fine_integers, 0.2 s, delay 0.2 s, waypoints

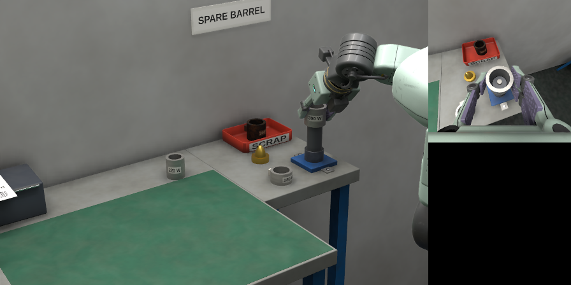R 757 -149 128, 70 -19 -68, -27 -96 -1, 45. Base. Camera -351 740 668, 80 -46 -40, -51 -86 -3
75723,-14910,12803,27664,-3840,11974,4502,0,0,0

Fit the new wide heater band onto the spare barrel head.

75764,-14908,9386,27779,-3858,11756,3562,-16,8,-6
